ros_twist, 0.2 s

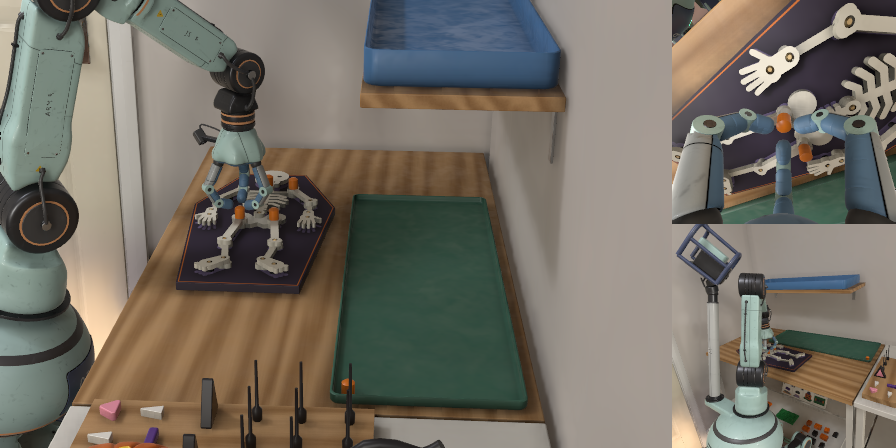R 295 184 56, -1 0 -100, 87 49 -1, 25, tips 0 -21 132, 18 10 133, -18 10 133. Base. Camera 566 -1541 745, -5 92 -38, 100 6 1

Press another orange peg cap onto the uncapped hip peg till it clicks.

twist: {linear: {x: 0.000, y: -0.001, z: 0.002}, angular: {x: 0.00, y: 0.00, z: 0.00}}
gripper: {position: 0.025}
thumb: {thumb_x: 0.000, thumb_y: 0.000, thumb_z: 0.000}
index: {index_x: 0.000, index_y: 0.000, index_z: 0.000}
middle: {middle_x: 0.000, middle_y: 0.000, middle_z: 0.000}
cmd_vel: {linear: {x: 0.000, y: 0.000}, angular: {z: 0.00}}
